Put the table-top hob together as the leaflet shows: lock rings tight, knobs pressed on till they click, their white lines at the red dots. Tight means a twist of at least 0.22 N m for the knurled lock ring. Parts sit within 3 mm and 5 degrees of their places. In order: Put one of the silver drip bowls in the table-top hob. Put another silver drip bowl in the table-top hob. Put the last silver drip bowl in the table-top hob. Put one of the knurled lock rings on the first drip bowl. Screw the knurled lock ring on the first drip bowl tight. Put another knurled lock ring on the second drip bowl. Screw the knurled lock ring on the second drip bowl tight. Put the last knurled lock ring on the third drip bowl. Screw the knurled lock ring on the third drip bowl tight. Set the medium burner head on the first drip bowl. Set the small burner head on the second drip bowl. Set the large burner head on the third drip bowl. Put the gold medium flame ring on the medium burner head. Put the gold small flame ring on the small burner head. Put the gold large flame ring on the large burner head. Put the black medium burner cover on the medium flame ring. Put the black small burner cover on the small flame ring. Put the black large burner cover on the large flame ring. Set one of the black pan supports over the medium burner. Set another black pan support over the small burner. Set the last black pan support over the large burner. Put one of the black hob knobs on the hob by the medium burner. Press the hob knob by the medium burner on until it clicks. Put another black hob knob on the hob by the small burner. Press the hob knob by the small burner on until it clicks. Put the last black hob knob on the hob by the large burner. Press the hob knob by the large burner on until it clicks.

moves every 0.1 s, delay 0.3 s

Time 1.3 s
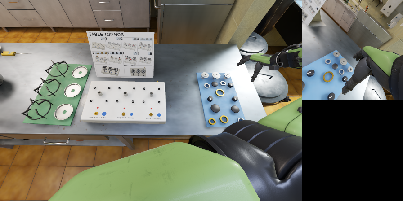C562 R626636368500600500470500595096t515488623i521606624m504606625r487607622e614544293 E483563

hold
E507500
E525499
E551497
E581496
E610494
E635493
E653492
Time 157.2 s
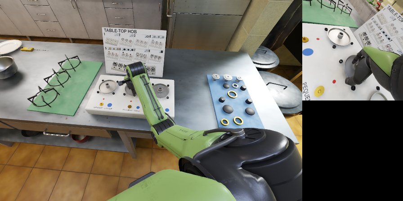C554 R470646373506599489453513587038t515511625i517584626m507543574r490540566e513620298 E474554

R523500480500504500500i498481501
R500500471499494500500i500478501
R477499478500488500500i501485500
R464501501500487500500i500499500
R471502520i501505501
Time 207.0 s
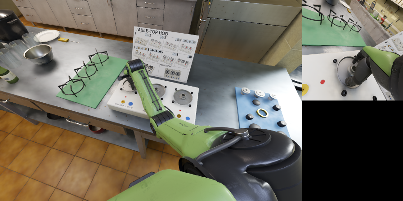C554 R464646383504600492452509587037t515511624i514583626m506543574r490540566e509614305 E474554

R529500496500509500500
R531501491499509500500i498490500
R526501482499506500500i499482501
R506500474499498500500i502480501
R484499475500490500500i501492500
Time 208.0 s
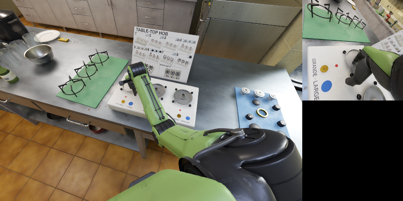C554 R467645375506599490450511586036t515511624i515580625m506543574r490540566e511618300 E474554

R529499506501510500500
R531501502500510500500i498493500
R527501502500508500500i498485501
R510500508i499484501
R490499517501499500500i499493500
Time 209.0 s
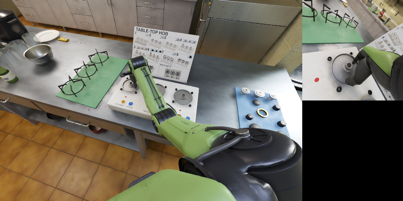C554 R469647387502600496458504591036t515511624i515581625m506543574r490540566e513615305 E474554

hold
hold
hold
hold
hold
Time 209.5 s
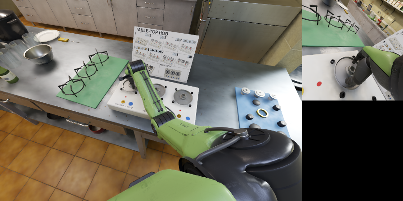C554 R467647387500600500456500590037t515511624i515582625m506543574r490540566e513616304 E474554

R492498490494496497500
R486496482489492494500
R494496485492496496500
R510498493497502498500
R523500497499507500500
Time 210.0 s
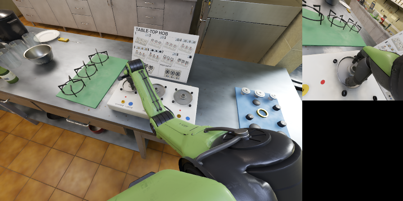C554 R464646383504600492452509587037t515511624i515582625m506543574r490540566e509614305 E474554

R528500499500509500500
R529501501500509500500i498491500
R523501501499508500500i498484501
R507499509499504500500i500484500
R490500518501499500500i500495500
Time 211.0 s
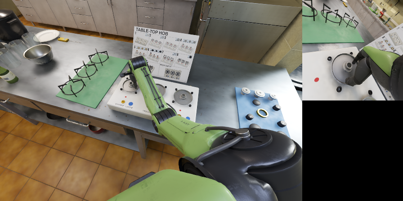C554 R469647387502600497457504590036t515511624i515581625m506543574r490540566e513615305 E474554

hold
hold
hold
hold
hold
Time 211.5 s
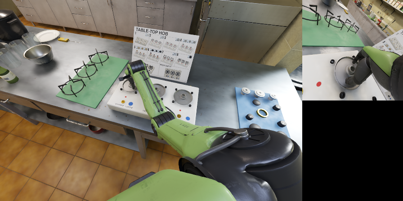C554 R467647387500600500456500590037t515511624i515582625m506543574r490540566e513616304 E474554

Rt500504500i500496500
Rt500505500i500495500
Ri500495500
Rt500504500i500495500
Rt500504500i500495500
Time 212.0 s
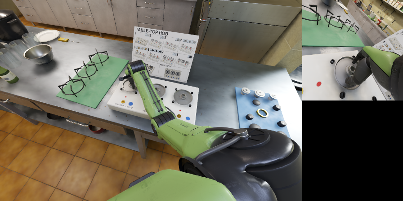C554 R467647387500600500456500590032t515514624i515579625m506543574r490540566e513616304 E474554

Rt500504500i500495500
Rt500504500i500495500
Rt500504500i500495500
Rt500504500i500495500
Rt500501500i500499500
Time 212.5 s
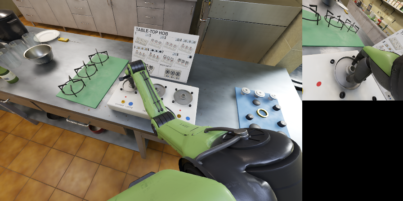C554 R467647387500600500456500590023t515520624i515572625m506543574r490540566e513616304 E474554

Rt501507499i501493499m500500499r500500499
Rt501513497i502487497m500500497r500500497
Rt501518496i502483495
Rm500500497r500500497
Rt501518496i502482495m500500497r500500497
Rt502518496m500500497
Rm500500497r500500497
hold
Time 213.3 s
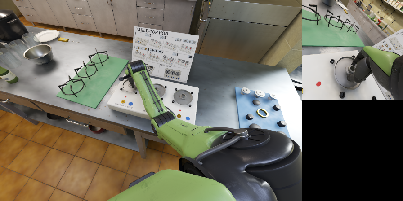C554 R467647387500600500456500590019t514522624i515569625m506543570r490540562e513616304 E474554

Rm500500497r500501497
hold
hold
Rm500501498r500501498
hold
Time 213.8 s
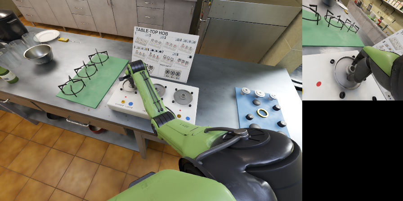C554 R467647387500600500456500590019t514522624i515569625m506543565r490541558e513616304 E474554

hold
Rm500501499r500501499
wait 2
Rt501510498i502491498m500499502r500499501
Rt500496500i500504500m500499503r500499502
Rt498495500i502505500r500499503
Rt491498500i508502500m500500502
Rt484503500i515497500m500500502r500500502
Rt482508500i517492500m500500502r500500502
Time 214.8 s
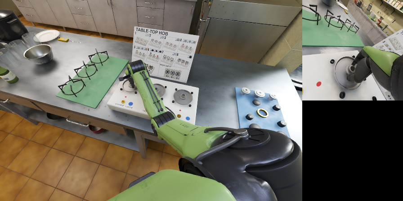C554 R467647387500600500456500590022t514520624i515571625m506544565r490542557e513616304 E474554

Rt488510500i511491500m500500502
Rt499512500i501489499r500499502
Rt510516500i493485497m500500501
Rt514517499i490482494m500500501
Rt515510500i491486495
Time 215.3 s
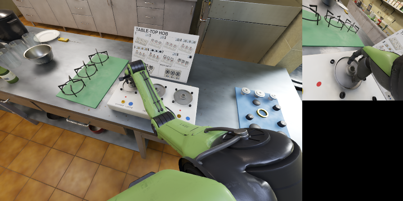C554 R467647387500600500456500590013t494526624i534564625m506544568r490541560e513616304 E474554

Rm500500501
Rt515510499i490486495
R500500499t516512498i491486494
Rt516513496i491485493r500500501
Rt516515495i492485493
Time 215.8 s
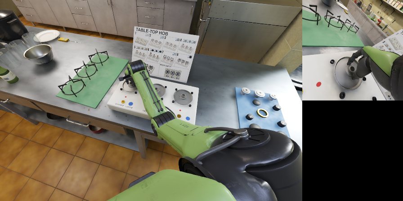C554 R467647388500600500456500590010t500529625i531563626m506544569r490541561e513616304 E474554

Rt515516495i492484494
Rt513518495i494483494
Rt511519495
Rt503499500i497501500
Rt501496499i499504500
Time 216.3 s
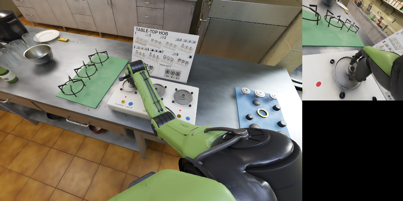C554 R467647387500600500456500590018t510523625i519568625m506544569r490541562e513616303 E474554

Rt500495499i500504500
Rt494497500i505502500
Rt487502500i512498500
Rt482507500i517493500
Rt485510499i514492500m500500501
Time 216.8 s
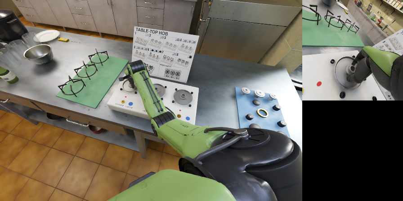C554 R467647387500600500456500590025t514518624i515572625m506544569r490541562e513616304 E474554

Rt495511500i506491499
Rt506514500i497487497
Rt513517499i491483495
Rt515511500
Ri491486496
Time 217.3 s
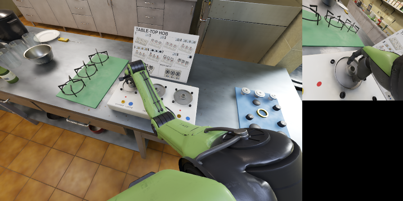C554 R467647387500600500456500590010t495528624i534563625m506544570r490541562e513616304 E474554

Rt515510499i490486495
Rt515511498i489486494
Rt515512497
Rt515514496i491485494
Rt515516495i492484494
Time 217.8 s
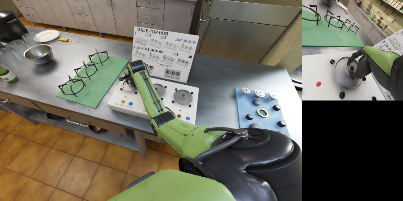C554 R467647387500600500456500590011t501528625i530563626m506544570r490541562e513616304 E474554

Rt514517495i493484494
Rt513519495i496482494
Rt505499500i496501500
Rt503497500i497503500
Rt503495500i498505500
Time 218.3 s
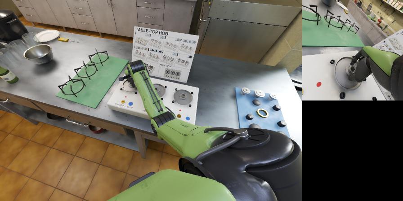C554 R467647387500600500456500590018t510523625i518568625m506544570r490541562e513616304 E474554

Rt498497500i502503500
Rt491499500i510500500
Rt484505500i516495500
Rt483509499i517491499
Rt490510499i509491499
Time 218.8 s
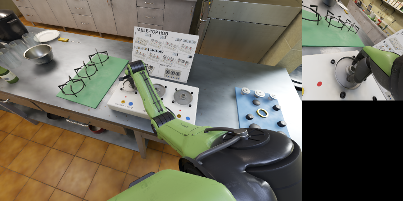C554 R467647387500600500456500590026t512518625i516573626m506544570r490541562e513616304 E474554

Rt501513500i500488498
Rt511516500i492484496
Rt514517499i490482495
Rt515510500i491486496
Rt515510499i490486495
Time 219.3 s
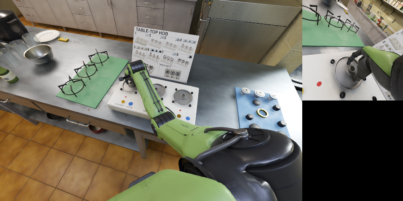C554 R467647387500600500456500590008t496530624i534562625m506544570r490541562e513616304 E474554

Rt515510498i489486494
Rt516511498
Rt518512497i491486494
Rt518514497i491486494
Rt519515496i492485494
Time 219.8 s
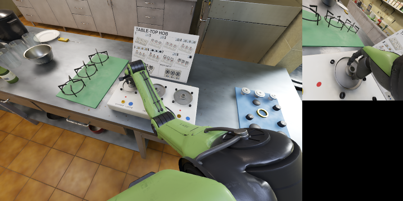C554 R467647387500600500456500590010t499528624i529563626m506544570r490541562e513616304 E474554

Rt518516496i493484494
Rt518517496
Rt511496501i495503500
Rt511494501i498505500
Rt507494501i501505500
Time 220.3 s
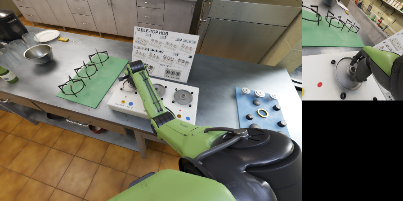C554 R466647387500600500456500590017t504524624i518567625m506544570r490541562e512616303 E474554

Rt496498500i507502500
Rt486503500i514497500
Rt482508500i517492500
Rt486510499i512491499
Rt496511500i503490499
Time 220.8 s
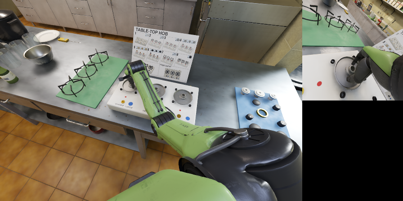C554 R467647387500600500456500590026t510518625i519573625m506544570r490541562e513616304 E474554

Rt508515500i495486497
Rt514517499i490482495
Rt515510500i491485495
Rt515509500i491486495
Rt515510499i490486495
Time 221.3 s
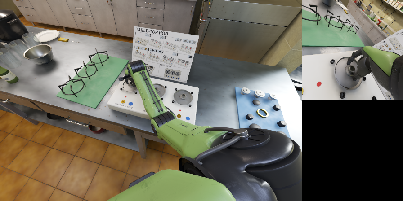C554 R467647387500600500456500590007t497531625i533561625m506544570r490541562e513616304 E474554

Rt516510498i490486494
Rt518511497i490486493
Rt520512497i491486494
Rt521513497i492485494
Ri493485495
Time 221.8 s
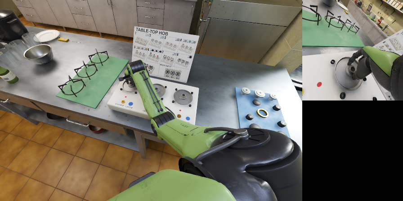C554 R466647387500600500456500590009t497530623i528563625m506544570r490541562e513616303 E474554

Rt520514497
Rt515493502i494502500
Rt514490502i498505500
Rt512489502i499506500
Rt501496501i504503500
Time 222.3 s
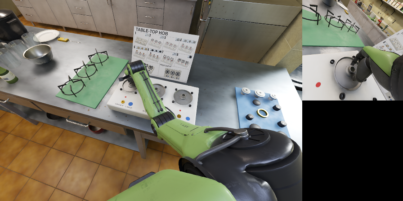C554 R467647387500600501456500590012t501528622i516567625m506544570r490541562e512616303 E474554

Rt489500500i511499500
Rt483506500i517494500
Rt483509499i515492500
Rt492511499i507491499
R500499500t504514500i498488498
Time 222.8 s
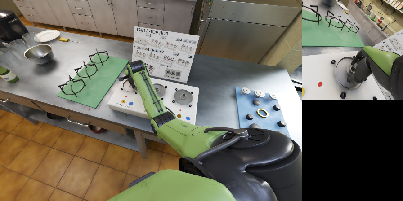C554 R467647387500600500456500590025t506518625i523572625m506544570r490541562e513616304 E474554

R500500500t512517500i491484496
Rt513516499i490483495
Rt515510500i491486495
hold
Rt516510498i491486494
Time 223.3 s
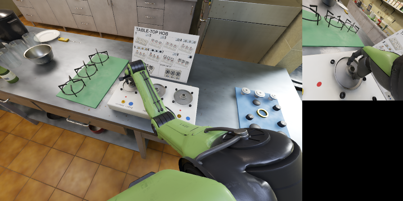C554 R467647387500600500456500590007t497531625i532562625m506544570r490541562e513616304 E474554

Rt518511498i491486494
Rt519511497i490486494
Rt521512497i491486494
Rt521513497i492485494
Rt520514497i494484494
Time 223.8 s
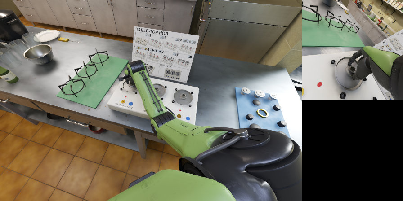C554 R466647387500600500456500590009t497530623i528564625m506544570r490541562e513616304 E474554

hold
Rt513507499i499489497
R498498497t512495501i500500499
Rt512488502i500507501
R498498497
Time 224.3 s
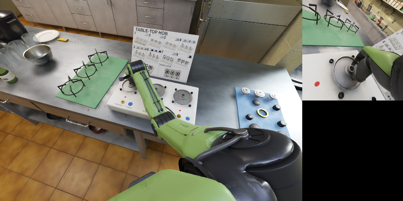C554 R467647387500600501456500590011t503529623i515566625m506544570r490541562e512616303 E474554

R499499499500500500500i500504500
R501500501
hold
hold
R501499500t500501500i500501501m500500502r500500502
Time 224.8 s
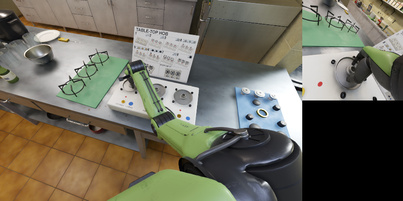C554 R467647387500600500456500590027t515517625i515573625m506544570r490541562e513616304 E474554

Rt500502500m500500504r500500504
R500500500i500501500
Rt500496500i500505500
Rt500496500
hold
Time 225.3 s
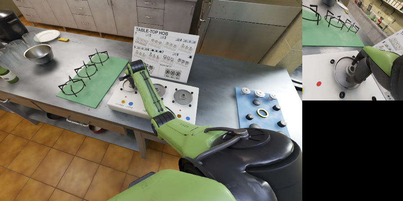C554 R467647388500600500456500590026t515518625i515575626m506544573r490540565e513616304 E474554

hold
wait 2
R500495500
R500485500
R499474500
R500465500
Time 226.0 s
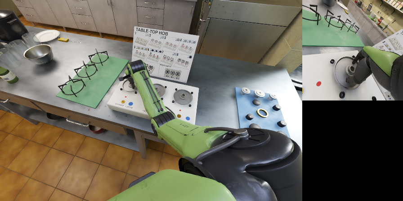C554 R467647387500600500456500590032t515515625i515580626m506544574r490541566e513616304 E474554

R499459501
R498456502
R495461506
R490471511499499500500
R490484510
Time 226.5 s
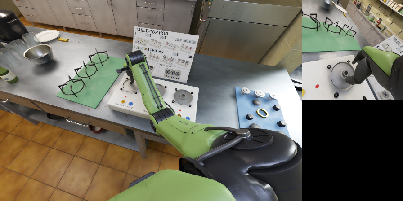C554 R467630388500600501456500590032t515515625i515580626m506544574r490541566e510611309 E474554

R495493506
hold
hold
R500500499
Rt500499500i500501500
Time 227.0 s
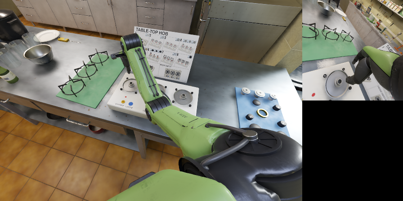C554 R463619391500600499455501589032t515515625i515580626m506544574r490541566e507605314 E474554

Rt500493501i502508501m499500512
Rt500484501i505517501m498514535
Rt500478499i506519499m499536546
Rt501481497i506515498m501557536
Ri505510498m502543516
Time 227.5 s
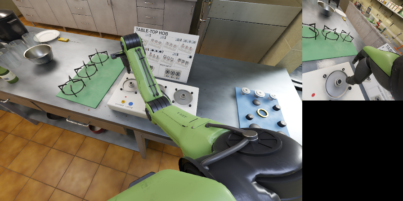C554 R463619391500600500455500589039t515510625i516585627m506543582r490541566e507605314 E474554

Rm501525502
Rt500498500m500511499
hold
Rm500504500 B498500497
B490500487
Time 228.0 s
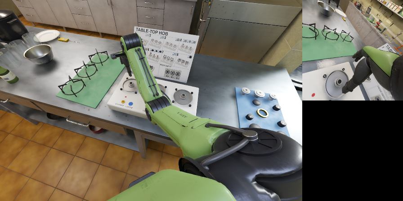C554 R463619391500600500455500589096t515488623i524605625m506601626r490541566e507605314 E474554

B477501473
B465501463
R504496495 B455501457
R502497496 B447501447
B443502439
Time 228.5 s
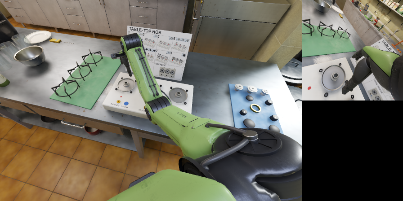C554 R464620391501600499455501589096t515488623i524605625m506606625r490541566e510604310 E474554

B443502436
B446501437
B451501443
B459500451
B470500464
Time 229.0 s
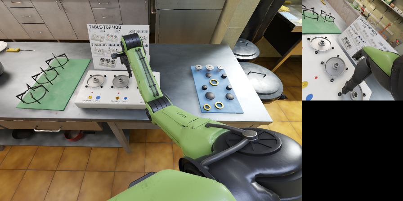C554 R464619391500600500455500589096t515488623i524605625m506606625r490541566e510605311 E474554

B483499479
R497502504 B496499490
R496503504 B509499490
B521498481
R500502502 B532498468
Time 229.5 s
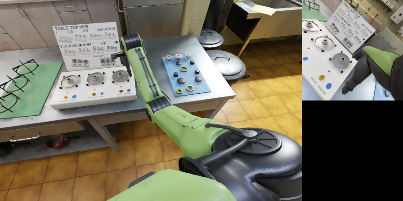C554 R463619392500600500455500589096t515488623i524604625m506606625r490541566e506605315 E474554

R502501502 B541497460
B550496454
R500501502 B557496449
B563496446
B566495443
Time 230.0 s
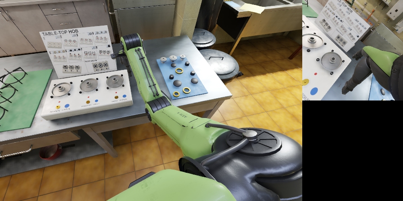C554 R464619392500600500455500589096t515488623i524604625m506606625r490541566e507605317 E474554

B567495442
R502500500 B567496444
B563496448
B558496449
B551497456
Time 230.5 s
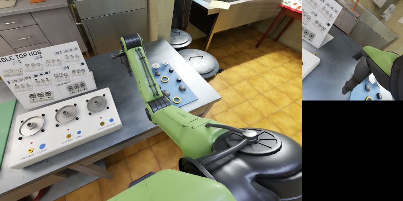C554 R464619391500600500455500589096t515488623i524604625m506606625r490541566e507605317 E474554

B543498465
B533498474
R500499498 B521499483
R499498498 B510499494
hold
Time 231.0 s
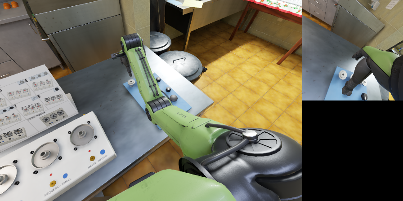C554 R464620391500600499455501589096t515488623i524604625m506606625r490541566e507605314 E474554

hold
hold
hold
hold
hold
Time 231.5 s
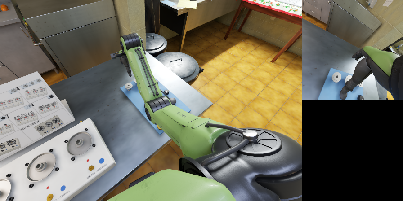C554 R463619392500600500455500589096t515488623i524604625m506606625r490541566e507605314 E474554

hold
R500500499
hold
hold
R496509500500499500500t500511502i500493501m500493500 B500500500
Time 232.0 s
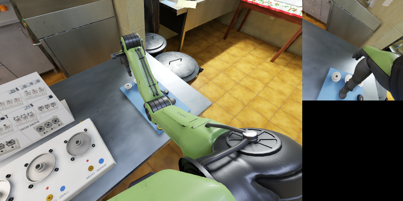C554 R463619391500600500455500589096t515488623i524604625m506606625r490541566e507605314 E474554

R493519500500498500500t500517502i500488501m500488500
R492531500500498500500t500515501m500488500
R493537501501498500500t500510500i500495499m500488500
R496542500t500502500i500494499m500495500
R499541500t500502500i500498500m500495500
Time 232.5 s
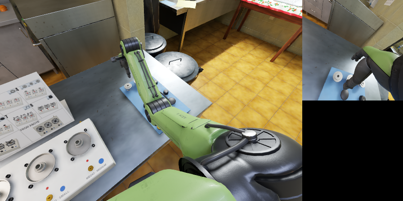C554 R461627391500600499453501588076t515503625i524592627m506596625r490541566e506606312 E474554

R500536500i500498500m500497500
R500527500i500501500m500499500
R500515500t500510500i499496500m500496500r500500498
Rt500499500i500502500m500499500r500499500
Rt500508499i500497500m500494499r500500499
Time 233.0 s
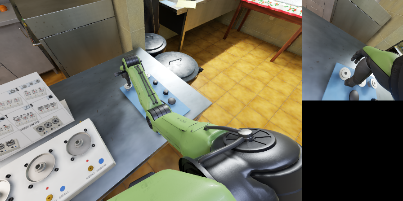C554 R460646392500600500452500588067t515507625i524589626m506588625r490541566e508611308 E474554

Rt500496500i500499500m500501500r500500501
Ri500498499
hold
hold
Rt500499499
